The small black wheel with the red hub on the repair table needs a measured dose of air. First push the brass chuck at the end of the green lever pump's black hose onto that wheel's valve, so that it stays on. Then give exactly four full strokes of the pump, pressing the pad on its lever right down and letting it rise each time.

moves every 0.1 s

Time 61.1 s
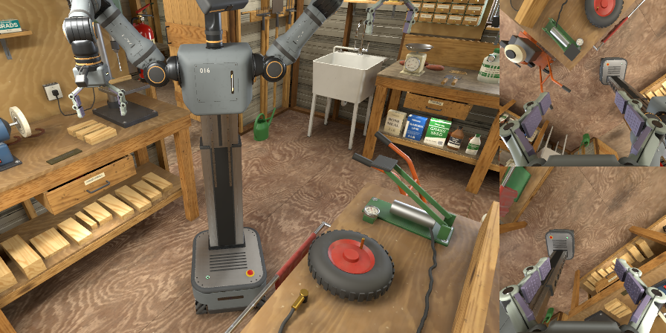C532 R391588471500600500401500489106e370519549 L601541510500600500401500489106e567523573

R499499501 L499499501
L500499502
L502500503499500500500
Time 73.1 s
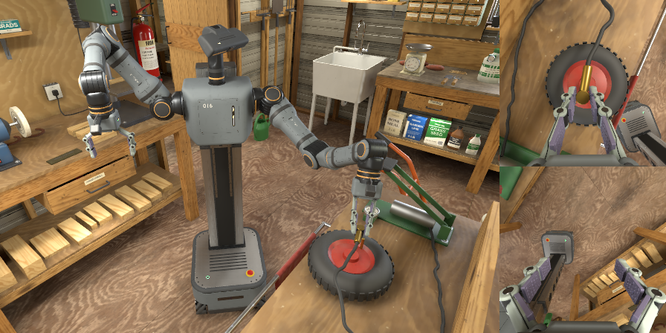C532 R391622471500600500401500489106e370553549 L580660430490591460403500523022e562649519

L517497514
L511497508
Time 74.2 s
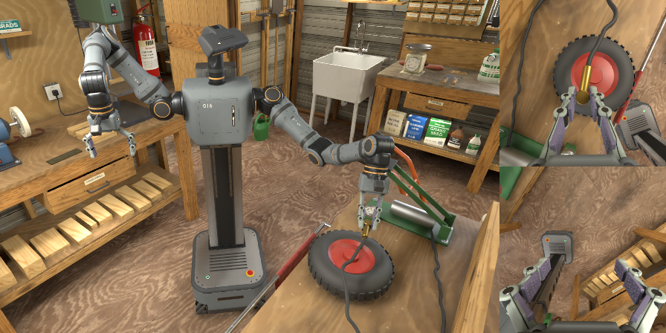C532 R391622471500600500401500489106e370553549 L585659433491591461402500522022e566648522

hold
L500498501
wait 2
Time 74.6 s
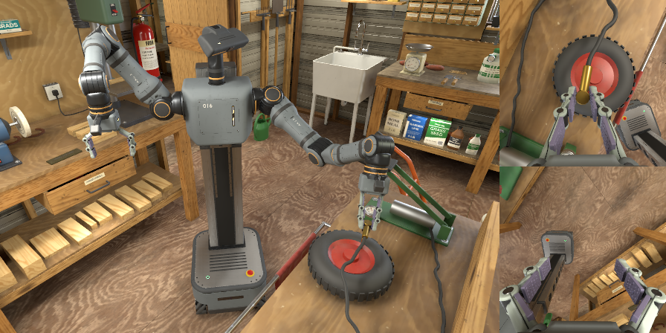C532 R391622471500600500401500489106e370553549 L585659433491591461402500522022e566648522

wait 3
L499505501
L498511501
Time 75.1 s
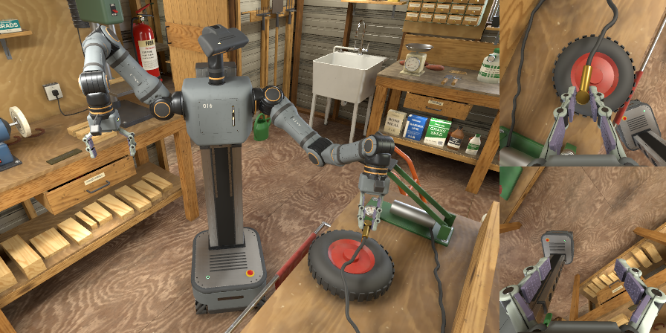C532 R391622471500600500401500489106e370553549 L585660433491591461402500522022e566648522

L498515501
L499515502
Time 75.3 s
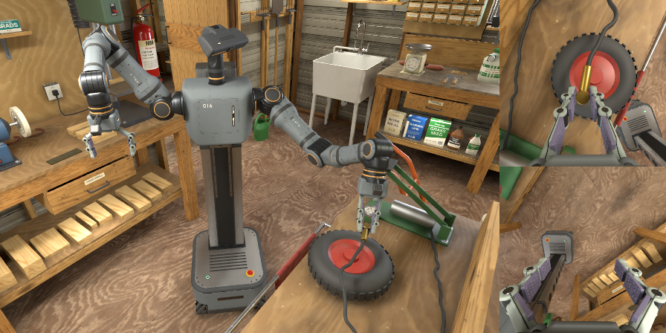C532 R391622471500600500401500489106e370553549 L584663433491591461402500522022e566650523

L500512502
L501510502
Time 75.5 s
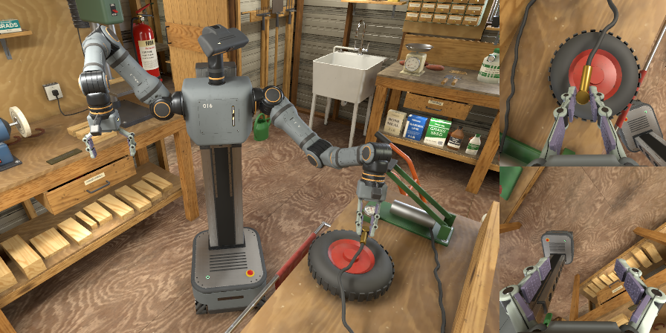C532 R391622471500600500401500489106e370553549 L584666433491591461402500522022e566651524

L500507501
L500507501
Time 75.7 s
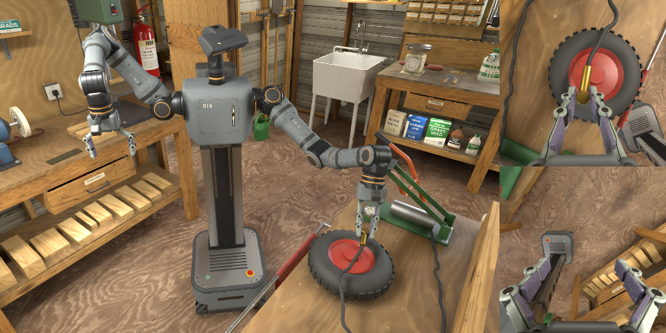C532 R391622471500600500401500489106e370553549 L585668433491591461402500522022e566652524

hold
hold
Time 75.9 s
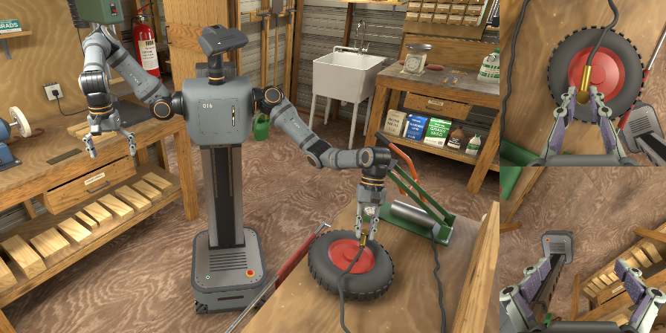C532 R391622471500600500401500489106e370553549 L585669433491591461402500522022e566653525

L500498501499498499500
hold
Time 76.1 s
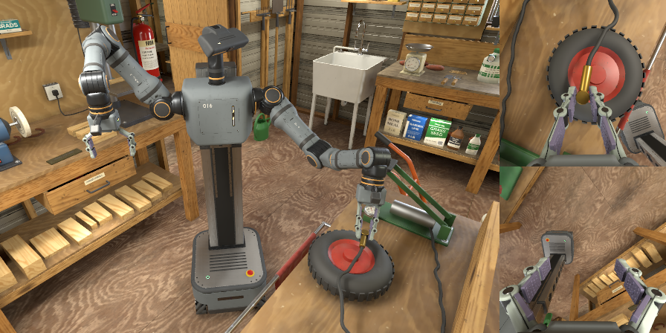C532 R391622471500600500401500489106e370553549 L585669433491591460402500521022e566653525

L500499501500499500500
hold
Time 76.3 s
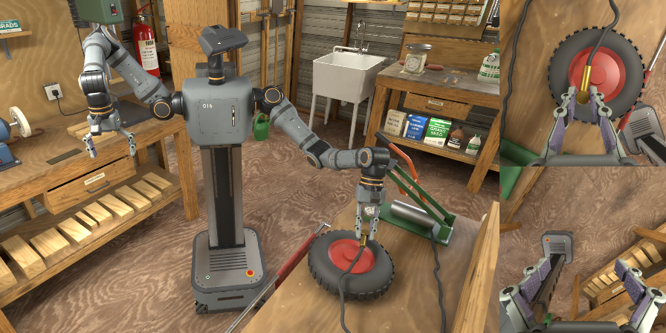C532 R391622471500600500401500489106e370553549 L585669433492591460402500521022e566653525

hold
hold
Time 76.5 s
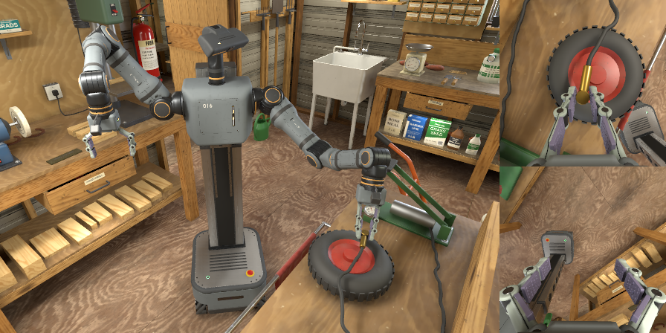C532 R391622471500600500401500489106e370553549 L585669433491591461402500521022e566653525

L499502502
L499506502
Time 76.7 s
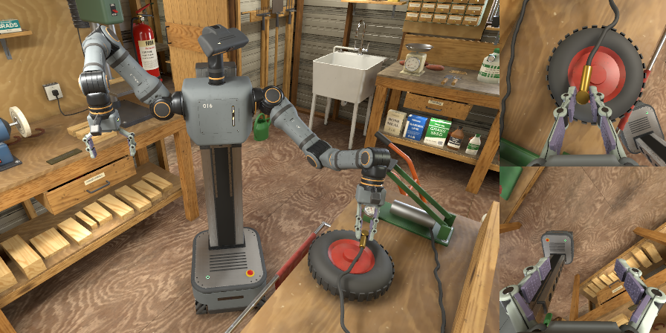C532 R391622471500600500401500489106e370553549 L585670433491591461402500521022e566653525

L500509501
L500510501
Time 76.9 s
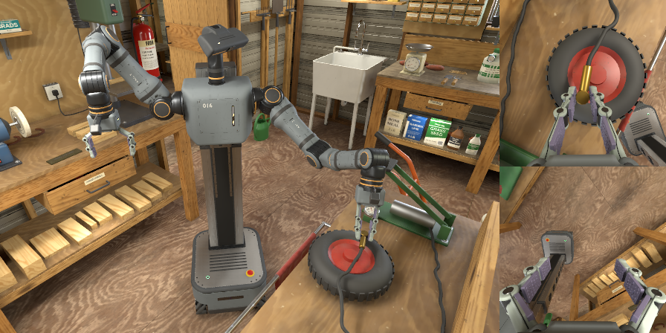C532 R391622472500600500401500489106e370552549 L584670433492591459402500521022e566653526

L500512501
L500514501
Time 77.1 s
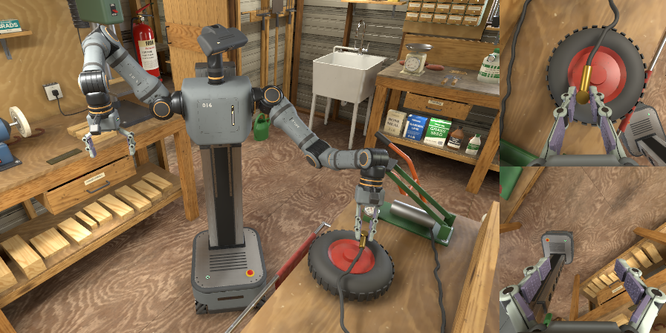C532 R390622472500600500401500489106e370552549 L584670433492591459402501521022e566653526

hold
L500514501
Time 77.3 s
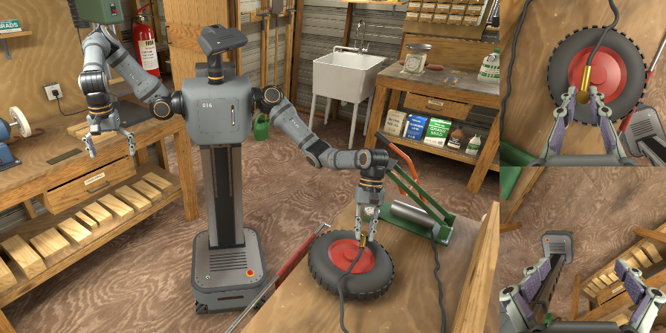C532 R390622472500600500401500489106e370552549 L585670433492591459402501521022e566654526

hold
hold
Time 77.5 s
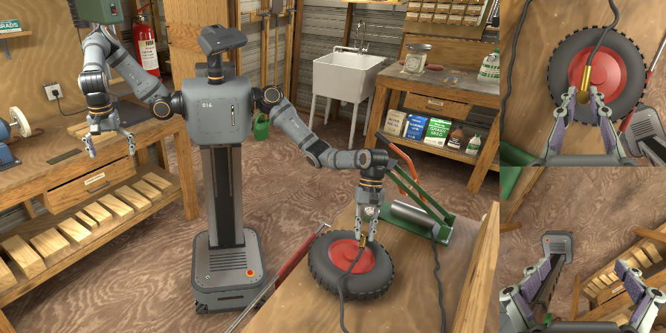C532 R390622472500600500401500489106e370552549 L585670433492591458402501521022e566654526

L500508501
L500503501
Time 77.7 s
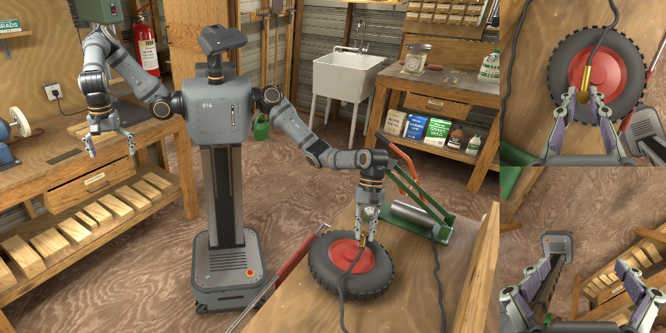C532 R390622472500600500401500489106e370552549 L585670433492591459402501521022e566654526

L500500501
L500497501
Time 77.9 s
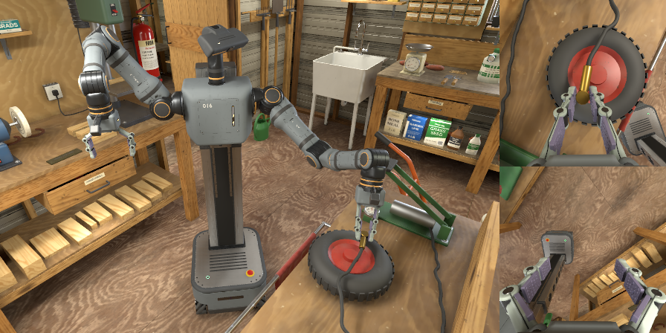C532 R391622471500600500401500489106e370553549 L585670433492591460402500521022e566654526

hold
hold
hold
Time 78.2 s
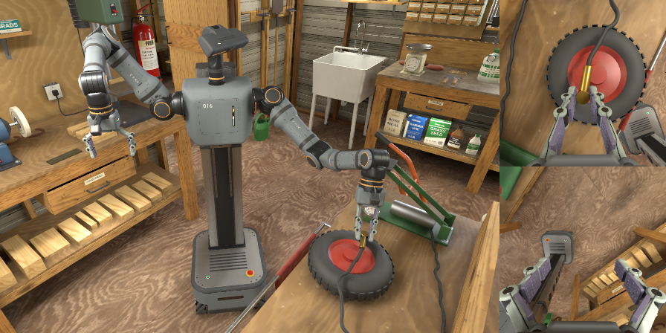C532 R391622471500600500401500489106e370553549 L585670433492591460402500521022e566653525

L500499501500500500517
hold
